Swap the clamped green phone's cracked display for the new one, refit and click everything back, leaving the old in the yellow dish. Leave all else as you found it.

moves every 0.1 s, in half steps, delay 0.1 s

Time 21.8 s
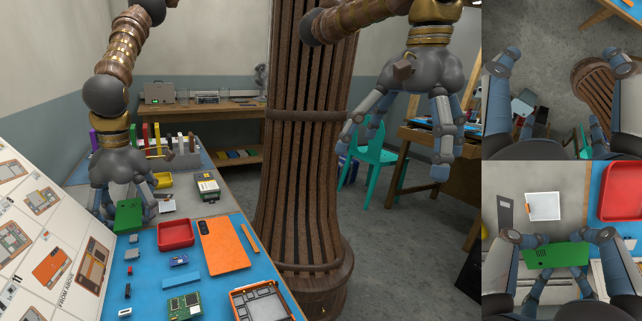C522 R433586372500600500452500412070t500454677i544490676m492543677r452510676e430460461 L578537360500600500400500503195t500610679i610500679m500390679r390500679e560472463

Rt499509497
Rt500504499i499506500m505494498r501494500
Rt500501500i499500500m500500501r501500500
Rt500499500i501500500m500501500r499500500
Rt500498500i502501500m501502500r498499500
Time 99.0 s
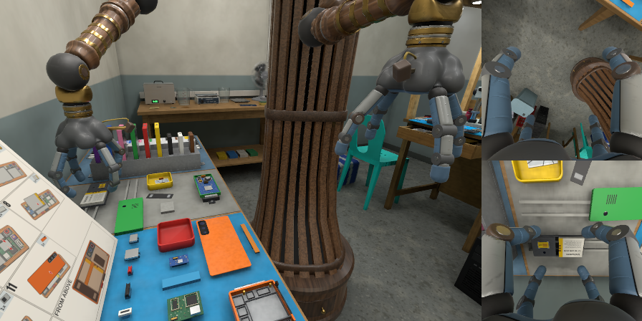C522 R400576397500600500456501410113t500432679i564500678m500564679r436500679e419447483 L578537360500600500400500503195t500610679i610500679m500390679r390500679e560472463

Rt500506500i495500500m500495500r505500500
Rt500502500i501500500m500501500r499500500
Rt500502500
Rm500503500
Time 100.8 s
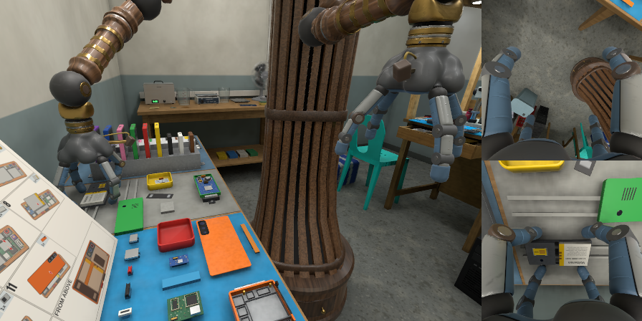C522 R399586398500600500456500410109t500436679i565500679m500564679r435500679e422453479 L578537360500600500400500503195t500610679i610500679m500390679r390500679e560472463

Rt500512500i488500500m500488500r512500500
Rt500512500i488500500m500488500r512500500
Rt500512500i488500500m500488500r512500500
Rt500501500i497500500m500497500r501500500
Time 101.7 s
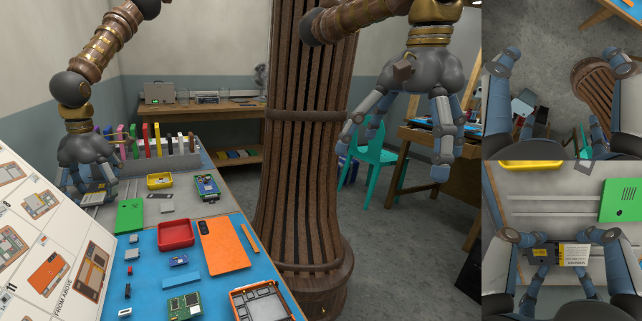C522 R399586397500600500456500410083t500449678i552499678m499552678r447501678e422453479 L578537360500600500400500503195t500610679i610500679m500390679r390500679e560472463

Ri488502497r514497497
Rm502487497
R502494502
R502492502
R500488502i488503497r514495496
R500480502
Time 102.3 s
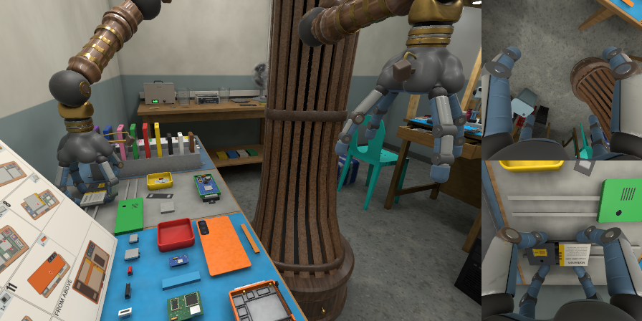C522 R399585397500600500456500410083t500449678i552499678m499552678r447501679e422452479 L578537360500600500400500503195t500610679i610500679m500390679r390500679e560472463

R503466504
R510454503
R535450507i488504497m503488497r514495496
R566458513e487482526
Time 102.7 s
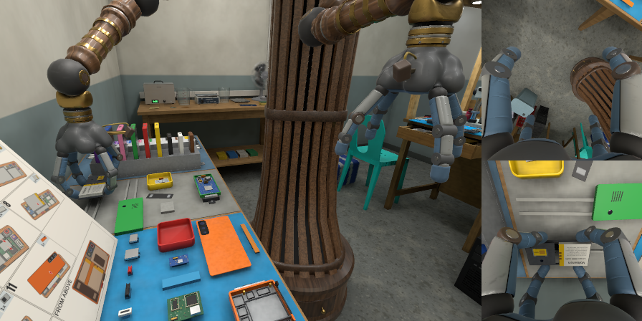C522 R401578398500600500456500410083t500449679i552499678m499551678r447501679e420449482 L578537360500600500400500503195t500610679i610500679m500390679r390500679e560472463

R589476518e493490525
R599490519e501504520
R603498518e506512515
R603498518m504488497r514494496
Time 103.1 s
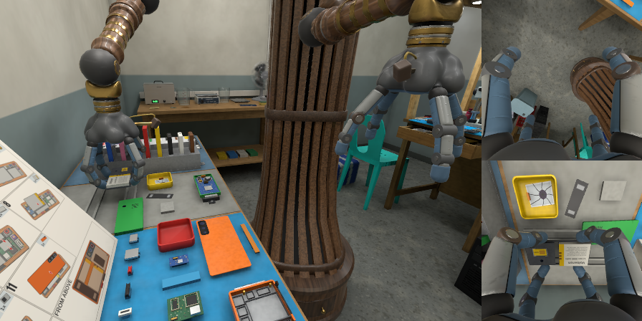C522 R420573401499600500456500410083t500449679i552499678m499551678r447501679e418447489 L578537360500600500400500503195t500610679i610500679m500390679r390500679e560472463

R602498520
R601498518
R603498518e512522502
R603498518e514522498
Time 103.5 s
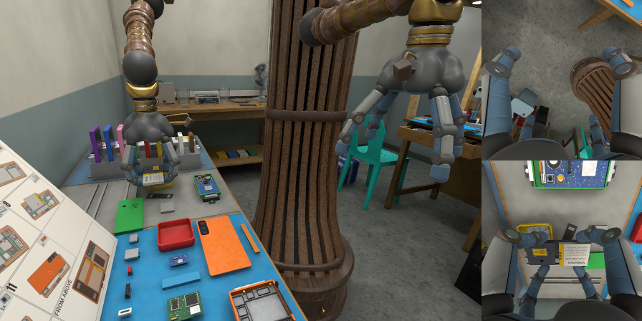C522 R442573405500600500456500410083t500449679i552499678m499551678r447501679e420451493 L578537360500600500400500503195t500610679i610500679m500390679r390500679e560472462

R602498520e516526498
R601500518i488505497m505488497r514493496e520530497
R597510519500502500500e523536493
R587518516
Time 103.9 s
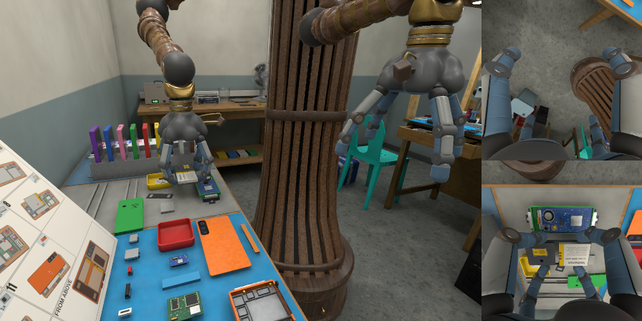C522 R464574408500600500456500410083t500449679i552499678m499552678r447500679e424456493 L578537360500600500400500503195t500610679i610500679m500390679r390500679e560472463

R564522513
R542520508
R519512505
R508502503
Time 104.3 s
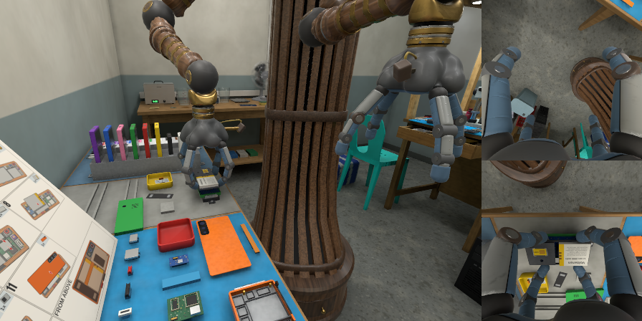C522 R476579411499600500455500411083t500449679i552499678m499552678r447500679e429463492 L578537360500600500400500503195t500610679i610500679m500390679r390500679e560472463

R502498502500500498500m506488497r514492496
hold
hold
hold
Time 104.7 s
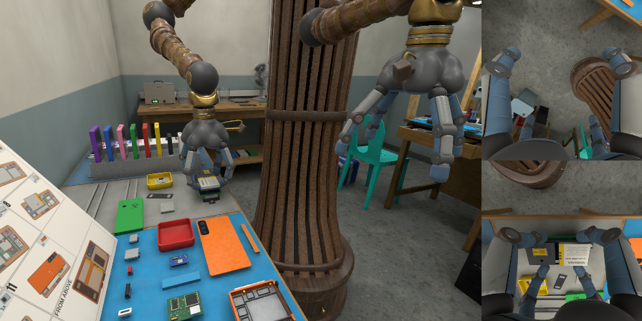C522 R476579411500600500455500411084t500449679i552499678m499552678r447500679e429464492 L578537360500600500400500503195t500610679i610500679m500390679r390500679e560472463

hold
R502498502500500502500
R501500504
R503502504
R502504502
R502506502
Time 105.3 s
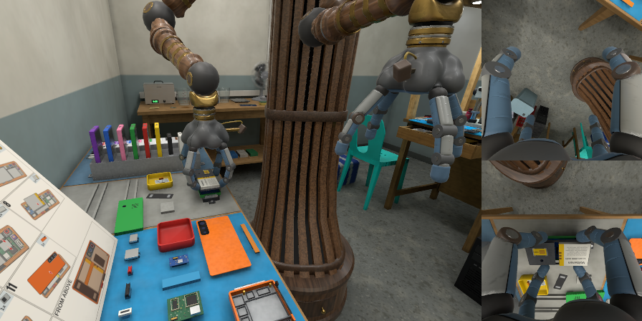C522 R476579411500600500455500411084t500449679i552499678m499552678r447500679e429464492 L578537360500600500400500503195t500610679i610500679m500390679r390500679e560472463

R500506502
R500504502
R502502502
R502502502i487506497m507488497r514492496
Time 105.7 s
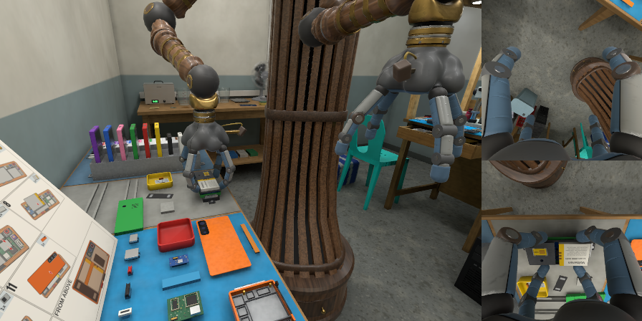C522 R476581411500600500455500411084t500449679i552499678m499552678r447500679e430464492 L578537360500600500400500503195t500610679i610500679m500390679r390500679e560472463

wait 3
R502498502t500505498i493503498m503494498r507496498
Rt500499500i499500500m500499500r501500500
Ri501500500m500501500r499500500
Rt500499500i502500500m500502500r499500500
R502498502t500498500i502501500m501502500r498499500
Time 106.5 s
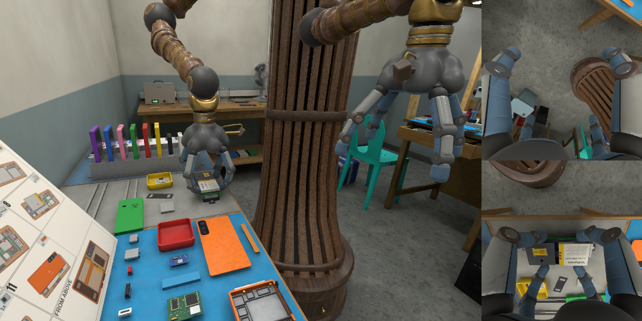C522 R476582411500600500455500411086t500447679i553498679m499553679r445501679e430465491 L578537360500600500400500503195t500610679i610500679m500390679r390500679e560472463

Rt500497500i503501500m501503500r498499500
Rt500490500i509501500m501508500r491499500
Ri509501500m501509500r491499500
Rr494500500
hold
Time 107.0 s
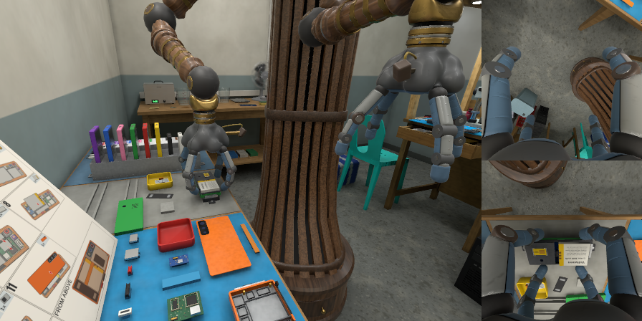C522 R476582411500600500455500411102t500438679i561499679m500560679r438500679e430465491 L578537360500600500400500503195t500610679i610500679m500390679r390500679e560472463

Ri501500500
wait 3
R502494502
R502488502
R498478502
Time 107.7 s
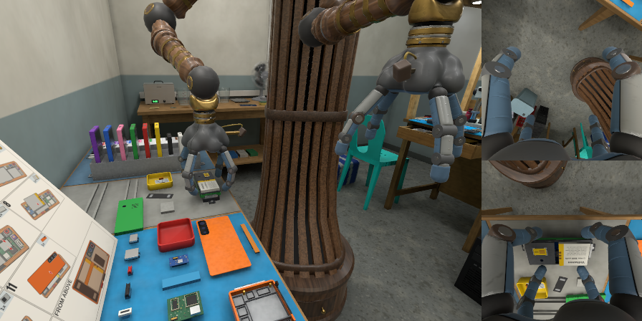C522 R476581411500600500455500411107t500436679i564500679m500563679r436500679e430465492 L578537360500600500400500503195t500610679i610500679m500390679r390500679e560472463

R492466503
R472468504
R442484504496500499500
R434500503
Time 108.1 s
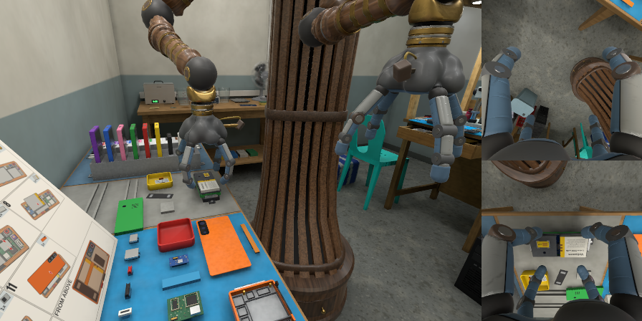C522 R473576411500600500455500411107t500436679i564500679m500563679r436500679e427461493 L578537360500600500400500503195t500610679i610500679m500390679r390500679e560472463

R452510505496498499500
R474512504496498499500
R490510503
R502508502
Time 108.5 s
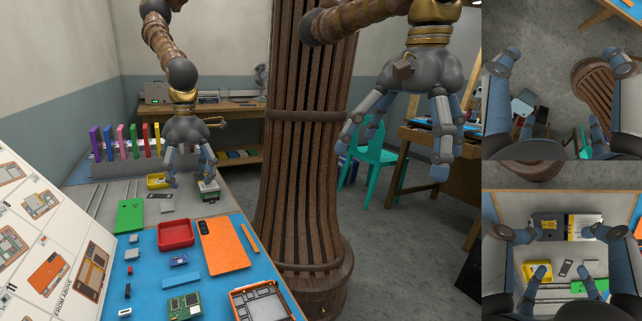C522 R462577411501600497456498410107t500436679i564500679m500563679r436500679e425458498 L578537360500600500400500503195t500610679i610500679m500390679r390500679e560472462

R504510501
R502514502
R502518502i501500501
R502522502
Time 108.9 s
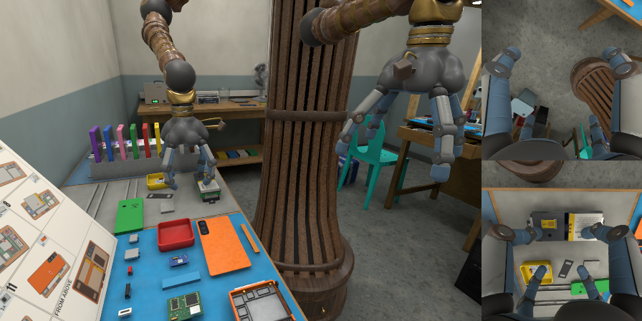C522 R462578411502600497456498410107t500437678i563500678m500563679r436500679e425458498 L578537360500600500400500503195t500610679i610500679m500390679r390500679e560472462

R502524502i502500502
R502524502t500499501
Ri502499503
hold
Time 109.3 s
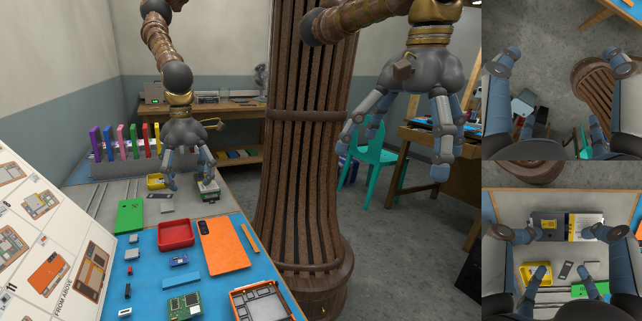C522 R462579411504600498456500410107t500437678i563500677m500563679r436500679e425458497 L578537360500600500400500503195t500610679i610500679m500390679r390500679e560472462

Ri503499503
R505524503t500499502
R505514503t500498502i505500503m500502500r499500500
R505496503
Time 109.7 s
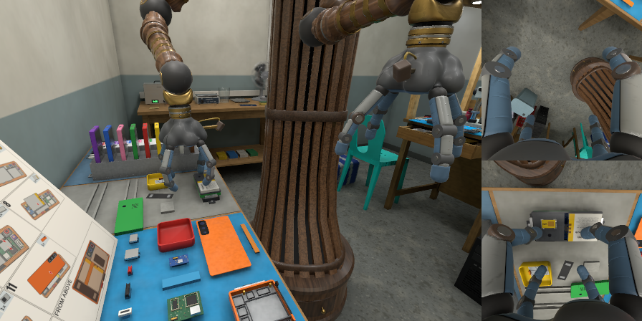C522 R462579411505600498456500410108t500436678i562500678m500563679r436500679e425457497 L578537360500600500400500503195t500610679i610500679m500390679r390500679e560472462

R493478491497500508500i506500502
R473462465t500499500e484478472
R454462444501498506500t500501499i500500499e481472448
R440478427i498500498
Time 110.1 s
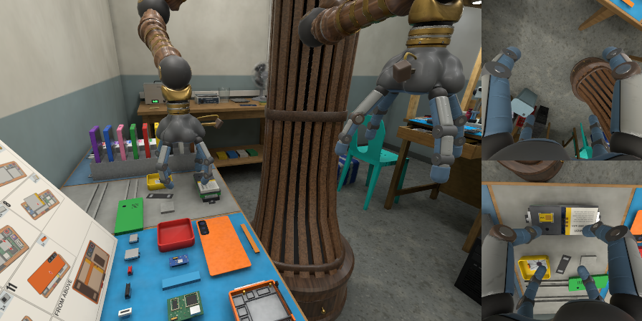C522 R459574407502600497457498410111t500434680i567500681m500565678r436500679e423455495 L578537360500600500400500503195t500610679i610500679m500390679r390500679e560472462

R435492420502498502500
R432498418502496502500i498500499
R433502420
R435510424500498502500e510498424
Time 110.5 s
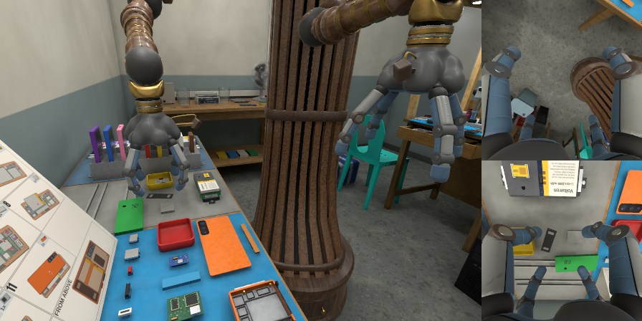C522 R445572391501600500458500409110t500435679i565500679m500565678r436500679e422452480 L578537360500600500400500503195t500610679i610500679m500390679r390500679e560472463

R447516439500498502500e513502430
R464520456e515506447
R483516478498498502500
R495506493
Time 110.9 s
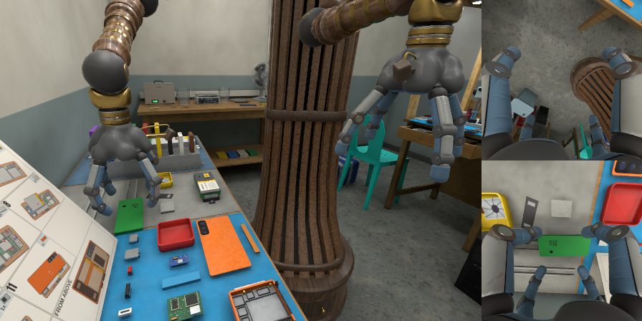C522 R433576377501600501460501408110t500435679i565500679m500565678r436500679e424452466 L578537360500600500400500503195t500610679i610500679m500390679r390500679e560472463

hold
hold
hold
hold
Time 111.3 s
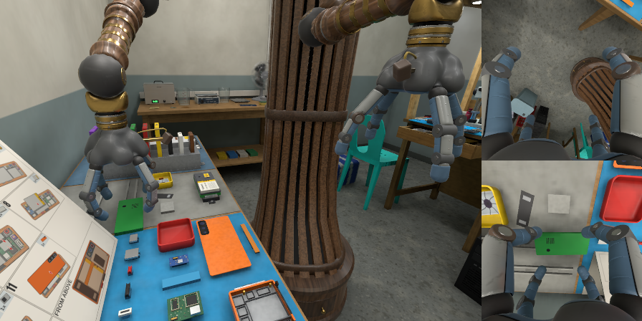C522 R432577376500600500460500408110t500435679i565500679m500565678r436500679e424453465 L578536360500600500400500503195t500610679i610500679m500390679r390500679e560472463

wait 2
R503514506500502500500
R503532508
R503540506500502500500
R503534504
